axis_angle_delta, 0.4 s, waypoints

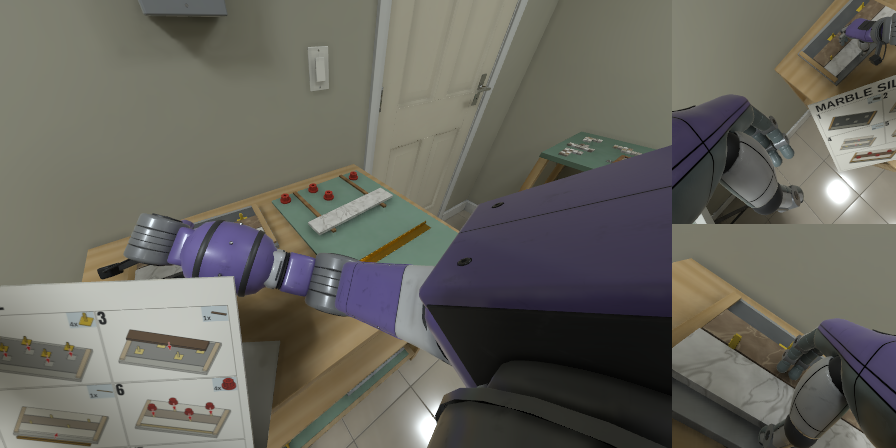R 663 -98 35, 18 -6 -98, 93 -31 19, 60, tips 15 9 124, 24 84 126, 7 84 125, -10 40 66. L 559 292 423, -37 21 -91, -79 44 42, 30, tips 15 -24 125, 23 -69 125, 6 -69 125, -10 -40 66. Base. Head -49 41. Camera 154 -63 460, 50 -56 -66, -75 -66 0

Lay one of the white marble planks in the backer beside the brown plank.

right position: 0.5 0.1 0.0; rotation: -0.79 -0.62 -0.02 0.5; gripper: 4.7; thumb: 0.2 0.3 0.1; index: 0.0 0.0 0.0; middle: 0.0 0.0 0.0; ring: 0.0 0.0 -0.1
left position: 0.0 0.0 0.0; gripper: 3.0; thumb: 0.0 0.0 0.0; middle: 0.0 0.0 0.1; ring: 0.0 0.0 0.0
base: 0.0 0.0 0.0
head: 0.2 0.0
